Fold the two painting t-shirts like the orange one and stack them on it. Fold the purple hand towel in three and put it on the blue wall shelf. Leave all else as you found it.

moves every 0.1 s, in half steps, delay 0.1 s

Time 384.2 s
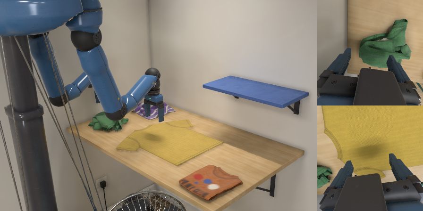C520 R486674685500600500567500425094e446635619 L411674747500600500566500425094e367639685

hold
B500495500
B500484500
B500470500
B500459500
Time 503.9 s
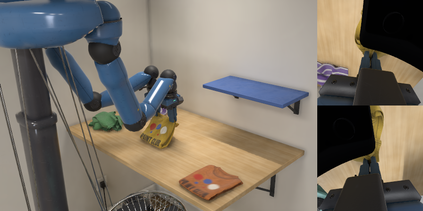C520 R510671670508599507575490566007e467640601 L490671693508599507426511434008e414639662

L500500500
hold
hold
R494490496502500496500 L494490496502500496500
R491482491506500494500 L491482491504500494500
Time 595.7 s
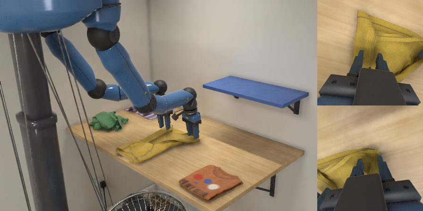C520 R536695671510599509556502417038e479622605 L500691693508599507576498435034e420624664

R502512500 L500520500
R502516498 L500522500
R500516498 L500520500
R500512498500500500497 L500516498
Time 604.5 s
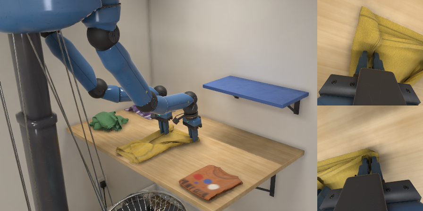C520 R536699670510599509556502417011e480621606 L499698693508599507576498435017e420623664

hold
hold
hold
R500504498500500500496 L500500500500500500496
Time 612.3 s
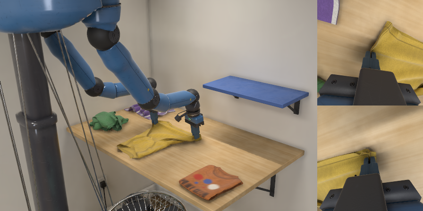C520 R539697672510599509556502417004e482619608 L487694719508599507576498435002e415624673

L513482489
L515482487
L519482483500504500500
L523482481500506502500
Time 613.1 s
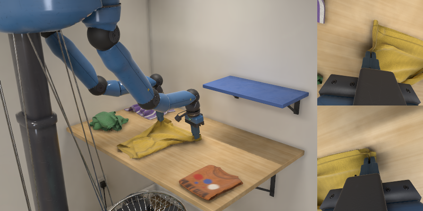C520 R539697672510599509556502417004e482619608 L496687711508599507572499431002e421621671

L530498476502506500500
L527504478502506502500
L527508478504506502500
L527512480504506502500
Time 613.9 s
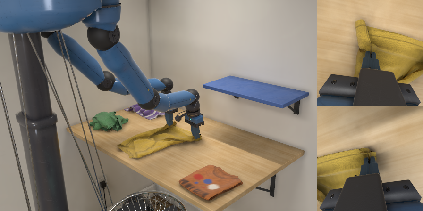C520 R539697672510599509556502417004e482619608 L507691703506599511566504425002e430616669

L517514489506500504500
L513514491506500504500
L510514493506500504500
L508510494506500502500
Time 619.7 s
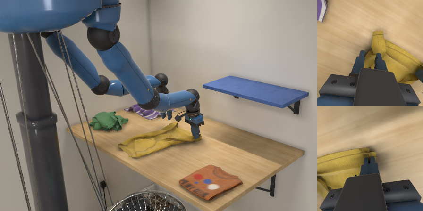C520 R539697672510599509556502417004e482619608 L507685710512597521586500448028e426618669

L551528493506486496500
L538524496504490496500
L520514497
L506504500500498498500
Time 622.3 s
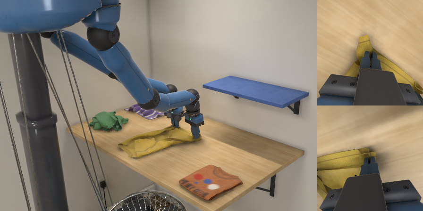C520 R539697672510599509556502417004e483619608 L515698712512596525590500456003e442604673

L496504500
hold
hold
R504498502502500498500 L500490500500506498500
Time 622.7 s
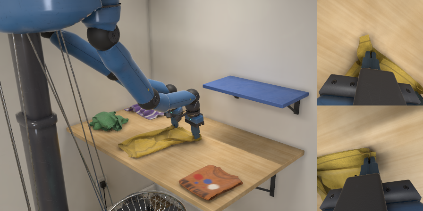C520 R539697672510599509556502417004e483619608 L515698712512596525590500456003e441604673

R508494504504498494500 L504478498502512498500
R510490507504498492500 L508468498502518496500
R512490507507498490500 L512464499502522494500
R515492511507496490500 L514472499502524494500
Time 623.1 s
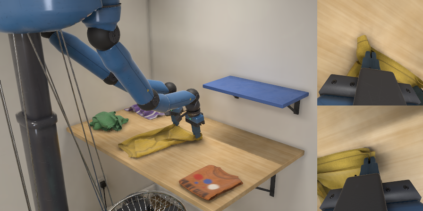C520 R541696673514598512556502417004e482620607 L516694712516596524586499448003e436610671

R521494513509496491500 L520482497502524494500
R525494516509496489500 L526492498502526492500
R527498518509496489500 L528500498500526492500
R527500520507496490500 L530504498500524492500
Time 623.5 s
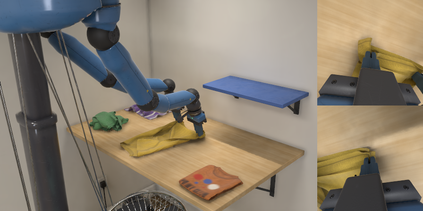C520 R546694677522596519559503419004e482620607 L521689712526594522573495431003e434612671

R527500518507496490500 L532506498500522492500
R523500515506498492500 L528510498500518492500
R519498513504498494500 L522508499500514494500
R510498507502498496500 L512504499
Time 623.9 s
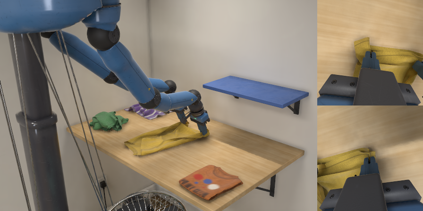C520 R551695681527593524561503421004e485617609 L528691711534592517561492421003e439606674

hold
hold
hold
hold
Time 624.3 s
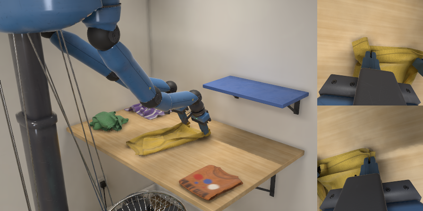C520 R552694681528593525561502421004e485618609 L529692711535592517560492420003e440605674

hold
L500508494496504500500
L499514488490508499500
L499514488488510499500
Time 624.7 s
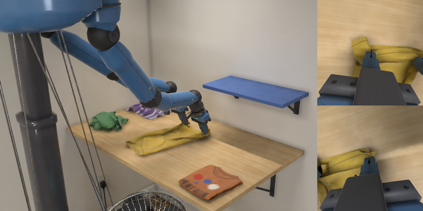C520 R552694681528593525561502421004e485618609 L529693710536592513557489419002e441603675

L499514488488510497500
hold
L498502498
hold
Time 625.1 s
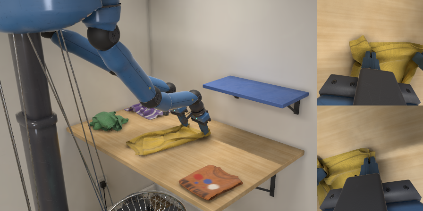C520 R552695681528593525561502421004e485618609 L529695708537593506554484417002e443600678

hold
hold
L500500498500500500510
L502500496500500498512
L504500494
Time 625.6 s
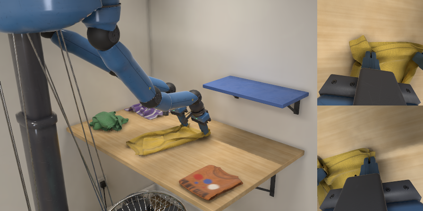C520 R552694681528593525561502421004e485618609 L529695708537593506554484417002e443600677

L504500492500500496520
L504496492500500494500
L502500492500500496514
L504498494500500496500
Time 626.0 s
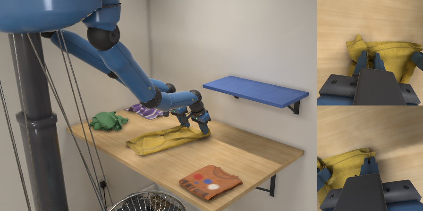C520 R552694681528593525561503421004e485618609 L529695707540591507553482417028e441604675

L502500494
L500502496
hold
hold
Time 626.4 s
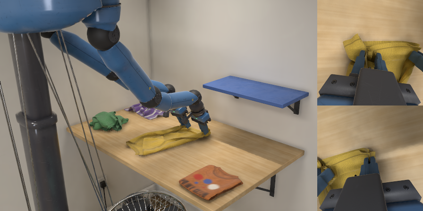C520 R552694681528593525561502421004e485618609 L530695706541591507553482417028e440605675

hold
L502482496
L500464492
L491452491500500502500
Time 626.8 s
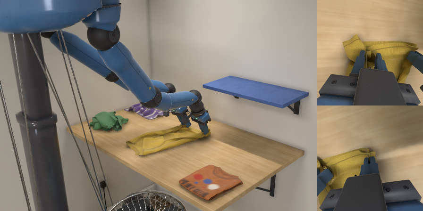C520 R552695681528593525561503421004e485618609 L530692705541591507553482417028e437609673

L478444495502500506500
L464442500501500510500
L450446501499502514503
L442464502501510512500
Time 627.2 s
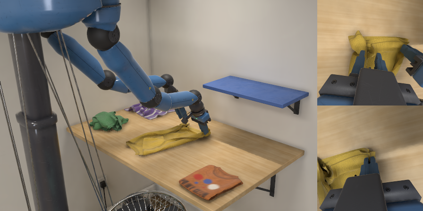C520 R552694681528593525561503421004e485618609 L523679704535593507554486417028e428617670

L440482502503520510504
L434490502505528510500
L428490502505530512500
L424490501505532512500
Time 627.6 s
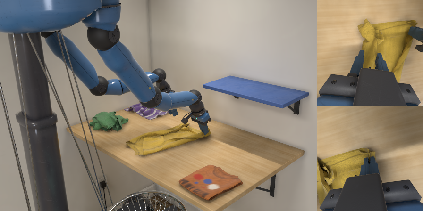C520 R552694681528593525561503421004e485618609 L509676705529596504538492408032e419623668

L420492501505532510503
L416494501505532510500
L412494503505532512500
L410496505505532512500
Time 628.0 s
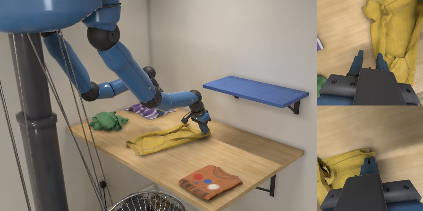C520 R552694681528593525561503421004e485618609 L493674705523597502518498402035e410628666

L408498504505532510500
L408498504505530510500
L408498504505528510504
L412498505505526510500
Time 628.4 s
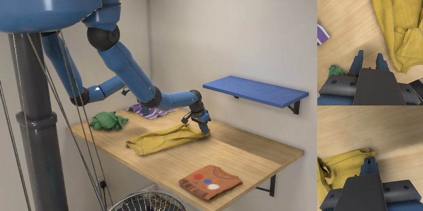C520 R552694681528593525561503421004e485618609 L470673705516599502492503400035e396633661

L416500503504524508500
L422500503504522508500
L428500504504520508500
L438502504504518506500
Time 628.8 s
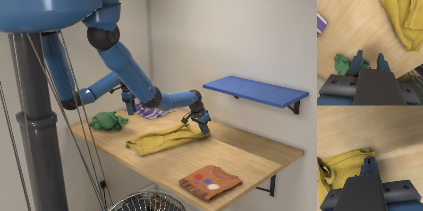C520 R552694681528593525561503421004e485618609 L455673706511599502477505403039e388635658

L450502503502514506500
L472500500502508504500
hold
L500500500
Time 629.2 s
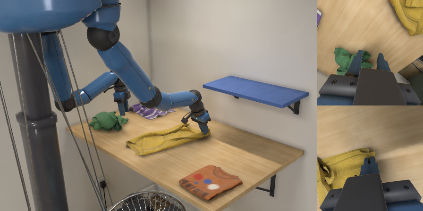C520 R552694681528593525561502421004e485618609 L446673706508600503468506405039e383635654

hold
R500498502
R498488506500502500500
R495478510498506502500
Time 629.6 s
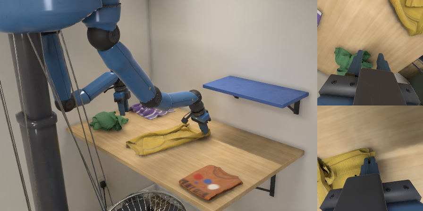C520 R552693682528593525561503421004e484617609 L446673706508600503468506405039e383635654

R491480513498506502500
R489486519500506502500
R487498523500504500500
R485508523
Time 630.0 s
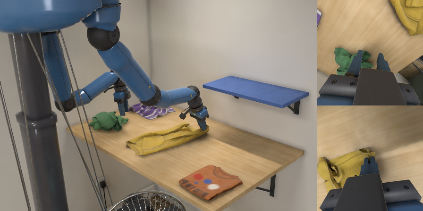C520 R550691686528593522557502418004e484616612 L446673706508600503469506405039e383635654

R485516521
R487516517
R491510509
hold
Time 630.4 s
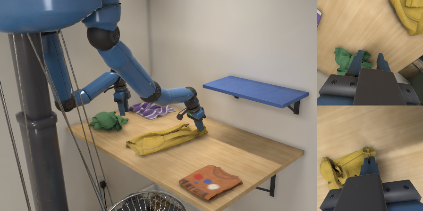C520 R547694689528593522557502418004e484614616 L446673706508600503469506405039e383635654

hold
R500500500
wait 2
R500500502500500500510
R498500504500500500509
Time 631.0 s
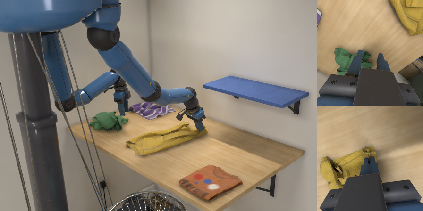C520 R547694689528593522557502418004e484613616 L446673706508600503469506405039e383635654

R496502504
R496502504500500500516
R496502506
R496502506500500500511
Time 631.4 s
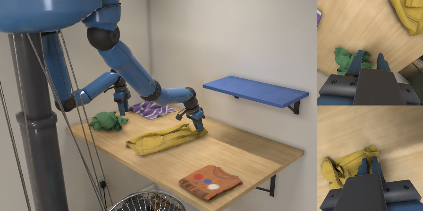C520 R546694691528593522557502418013e484612617 L446673706508600503469506405039e383635654

R496502506
R496502504
R498500502
hold
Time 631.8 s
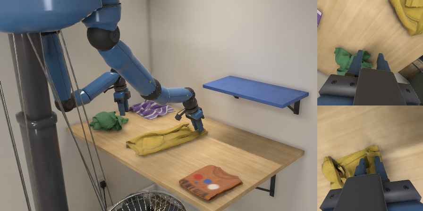C520 R545695691528593522557502418025e484612618 L446673706508600503469506405039e383635654

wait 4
R500500502502500502500
R498500502504500502500
R498500502504498502500
R498502502504498502500
